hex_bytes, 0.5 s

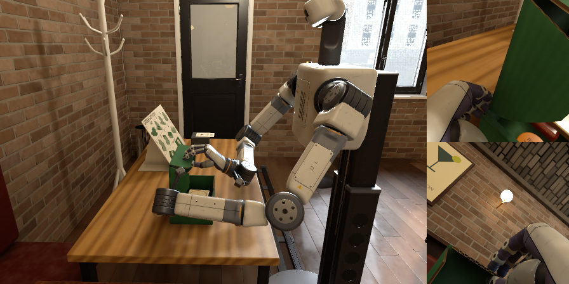R -95 397 941, -97 23 2, -23 -97 0, 2, tips 15 41 123, 21 57 125, 4 58 125, -12 56 122, -27 59 109. L -128 547 865, 44 69 57, 82 -7 -56, 82, tips 15 1 124, 21 -95 125, 4 -95 125, -13 -96 122, -27 -93 108. Base. Camera 1413, 0 33 95, 100 0 0

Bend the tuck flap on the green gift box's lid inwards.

7FA74E7F781A7FC7FDFFF7F577A82680485280F7F38478017F084D8198028198008008008008008008002A48008008007F780F7FD800800800800800800800800800800800800
